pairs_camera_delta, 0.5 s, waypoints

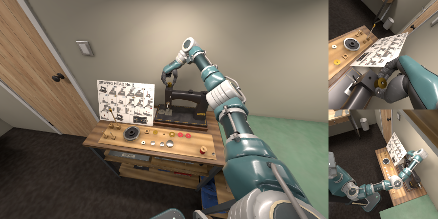R 32 -162 679, 0 72 69, -100 0 1, 23, tips 15 26 125, 24 63 126, 6 65 126, -9 40 66, -22 39 59. Base. Head -21 44. Camera 653, 0 -72 -69

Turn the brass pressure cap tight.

position x=+0 y=+0 z=+1 rotation rx=+0.1 ry=+12.8 rz=+11.9 grip=-19 thumb thumb_x=+1 thumb_y=+19 thumb_z=-5 index index_x=-2 index_y=-10 index_z=-3 middle middle_x=+0 middle_y=-8 middle_z=-3 ring ring_x=+0 ring_y=+0 ring_z=-2 little little_x=+1 little_y=+0 little_z=-3 | base forward=+0 left=+0 turn_left=+0.0
